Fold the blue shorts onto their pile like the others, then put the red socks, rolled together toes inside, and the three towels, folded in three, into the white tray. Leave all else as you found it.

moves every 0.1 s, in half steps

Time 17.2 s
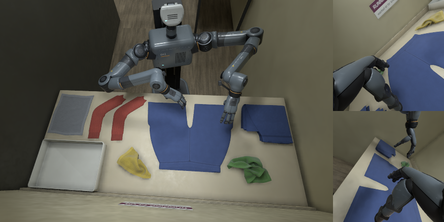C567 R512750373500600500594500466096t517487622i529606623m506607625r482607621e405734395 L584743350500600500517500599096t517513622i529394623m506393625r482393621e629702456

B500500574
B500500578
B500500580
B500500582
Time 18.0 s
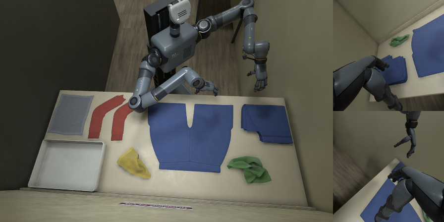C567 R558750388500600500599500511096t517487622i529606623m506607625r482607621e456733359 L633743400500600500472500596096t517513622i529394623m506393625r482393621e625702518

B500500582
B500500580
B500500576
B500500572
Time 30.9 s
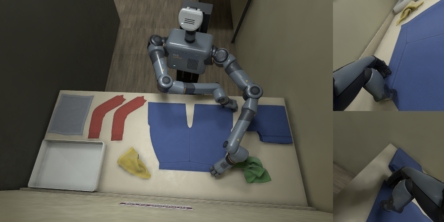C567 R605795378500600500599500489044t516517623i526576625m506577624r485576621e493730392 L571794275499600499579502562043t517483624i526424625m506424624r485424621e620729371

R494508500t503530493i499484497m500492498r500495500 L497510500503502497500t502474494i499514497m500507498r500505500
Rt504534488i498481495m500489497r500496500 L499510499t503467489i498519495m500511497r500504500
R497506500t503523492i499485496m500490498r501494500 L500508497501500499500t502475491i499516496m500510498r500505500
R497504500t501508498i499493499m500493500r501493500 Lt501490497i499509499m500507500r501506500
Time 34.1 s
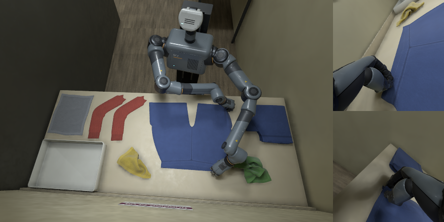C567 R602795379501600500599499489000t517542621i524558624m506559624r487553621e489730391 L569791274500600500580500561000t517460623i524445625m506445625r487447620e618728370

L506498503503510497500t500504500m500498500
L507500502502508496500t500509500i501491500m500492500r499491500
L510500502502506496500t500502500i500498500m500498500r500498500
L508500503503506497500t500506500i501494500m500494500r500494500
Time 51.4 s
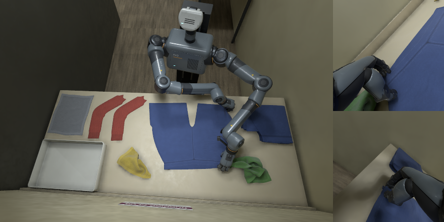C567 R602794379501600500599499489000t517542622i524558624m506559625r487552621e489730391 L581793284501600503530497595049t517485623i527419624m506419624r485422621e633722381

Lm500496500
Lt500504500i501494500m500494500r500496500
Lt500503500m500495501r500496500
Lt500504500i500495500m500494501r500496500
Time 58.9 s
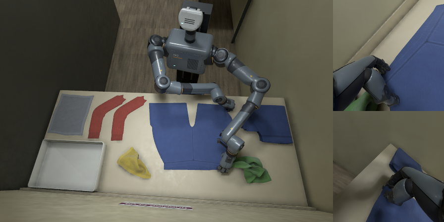C567 R602794379501600500599499489000t517542622i524558624m506559625r487552621e489730391 L580792283504599512530487595073t517498623i528409625m506408625r483408621e630722378

L503514506490500504500i500500501m500498501
L501514504490500504500
L501512504488500505500
L503512503488500505500i500500499
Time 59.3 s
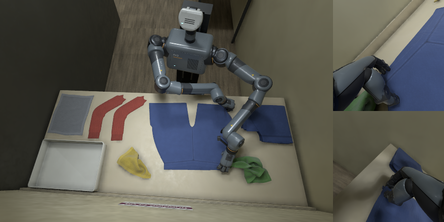C567 R602794379501600500599499489000t517542622i524558624m506559625r487552621e489730391 L581793284500600501530499595073t517498623i528409626m506408625r483408621e634722381

L501510501i500499499
hold
L500508500
L500510500
hold
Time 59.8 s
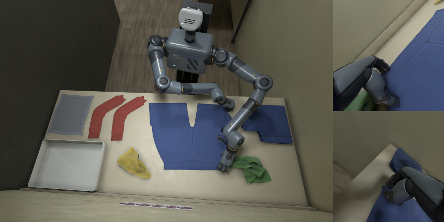C567 R602794379501600500599499489000t517542622i524558624m506559625r487552621e489730391 L581794284499600497530503595074t517499623i528408625m506408625r483408621e635723382

L501510501501500499500m500498499
L500512500
hold
Lm500499500
Lt501499501
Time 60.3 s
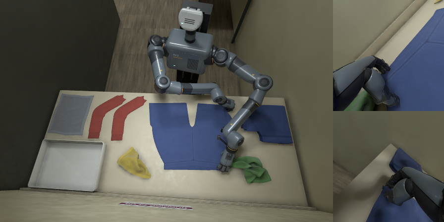C567 R602794379501600500599499489000t517542622i524558624m506559625r487552621e489730391 L581794284500600498530503595075t516499623i528408625m506407624r483408621e635723382

Lm500500501
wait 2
Lt501501500i500502501
Lt501499500i500501500r500503500
Lt501492500i500506500m500503500r501506500
Lt501478500i499513500m500507500
L501512501500500500500t502463496i498521499m500512499r500504500
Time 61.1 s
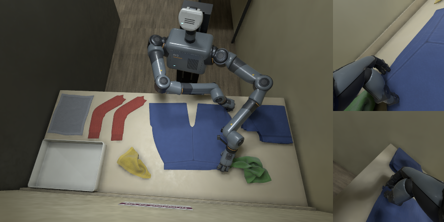C567 R602794379501600500599499489000t517542622i524558624m506559625r487552621e489730391 L580794284500600498530502595066t516494624i527414625m506410624r484413621e635723382

Lt503462493i498522497m500513498r500505500
L503512500t503470492i499519496m500514498r501509500
Lt501487495i499510498m500508499r501507500
L503508500499500501500t499504502i500500501m500504501r501506500
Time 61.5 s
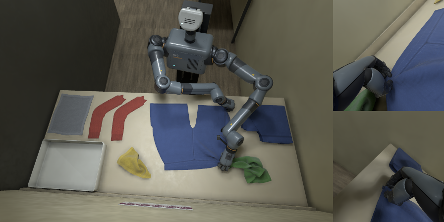C567 R602794379501600500599499489000t517542622i524558624m506559625r487552621e489730391 L580794284499600497530503595011t519458618i525436622m506426622r485421621e635723382

Lt498524506i501487503m500495502r500499500
Li501488502m500497502r500501500
Lt499524503i501488501m500496501
Lt499516502i500496501m500501501r500504500
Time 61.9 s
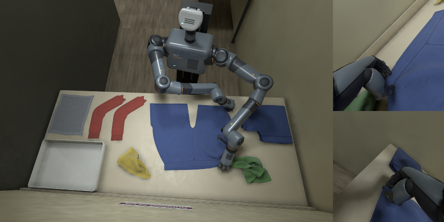C567 R602794379501600500599499489000t517542622i524558625m506559625r487552621e489730391 L580793283499600496530504595035t517475623i526424624m506423624r485422621e635723383

Lt499515501i500500501r500502500
Lt500512501i500503500m500502500
hold
hold
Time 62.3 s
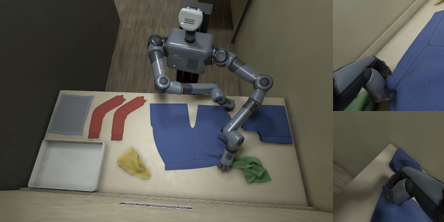C567 R602794379501600500599499489000t517542622i524558624m506559625r487552621e489730391 L580793284499600496530504595044t517485624i526425625m506425625r485424621e635723383

Lt500503501i500501500m500501500r500503500
Lt500494500i500504500m500502500r501507500
Lt500497500i500500499m500499500r500500499
L503514500501500499500t500495500i500502500m500502500r500502500
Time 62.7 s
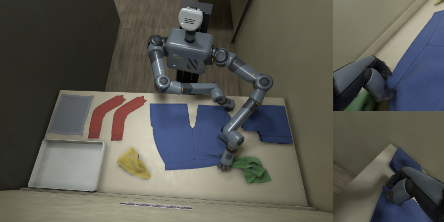C567 R602794379501600500599499489000t517542622i524558624m506559625r487552621e489730391 L581793284499600497530503595040t517483624i526427624m506425625r485428621e635723383

L503512497506500497500t501491499i500504499m500503499r500504500
L503512497507500499500
L501510499t501495499i500503500m500503500r500504500
Lr500503500
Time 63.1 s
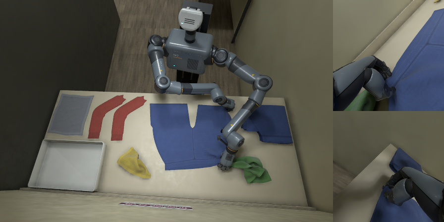C567 R602795379501600500599499489000t517542622i524558624m506559625r487552621e489730391 L581794284500600501530499595031t517477623i526430624m506429624r486433621e634722382

Lt500499500
Lm500501500r500502500
L503510500t500500501
Lr500501500
Lm500501500r500501500
Li500501500r500502500
Lm500501500
Lm500501500
Lr500499500
L501512499t500501500i500499500m500498500r500495500
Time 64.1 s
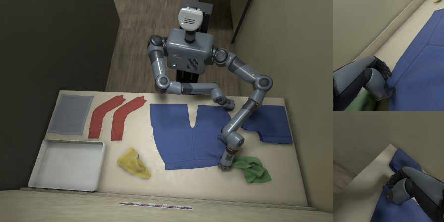C567 R602794379501600500599499489000t517542622i524558624m506559625r487552621e489730391 L581794284500600500530500595030t517478624i526431624m506431624r486437621e634722382

Li500497500m500496500r499491500
L501510499t500501500i500496500m500496500r499492500
Lt500501500
Lt500499500m500501500r500500499
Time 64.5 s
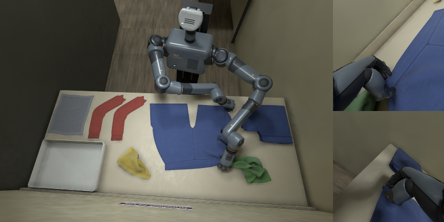C567 R602794379501600500599499489000t517542622i524558624m506559625r487552621e489730391 L580794284500600500530500595035t516479623i526428624m506427624r485428621e634722381

Lt501496500i500501500m500501500r500505500
Lt501491499i500504500m500502500
L501512499t501485497i499507499m500503499
Lt501485497i499508499m500504499r500502500
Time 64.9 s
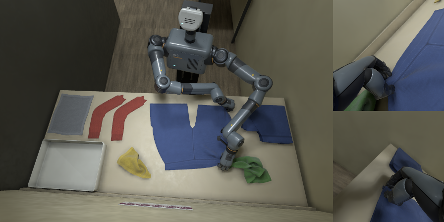C567 R602794379501600500599499489000t517542622i524558624m506559625r487552621e489730391 L581794284500600500530500595022t517470622i525432624m506430624r486432621e634723381

L501510499t502482495i499510497m500506498r500502500
Lt501488497i499507498m500505499r500503500
L501508499t502487496i499508498m500506499r500503500
L501508499t501493498r500503500
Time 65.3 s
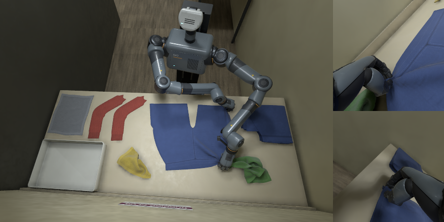C567 R602794379501600500599499489000t517542622i524558624m506559625r487552621e489730391 L580794283500600500530500595003t518457619i525439622m506436623r486436621e634723381

Lt500497500i500504500m500503500r500503500
L501510499t500501501i500502501r500504500
Lt500503502i500501501m500500501
Lt499504502i500500501m500500501r500503500
Lt499504502
Lt499509503i500497501m500499501r500498500
L503514500t499509503i500498501m500501501
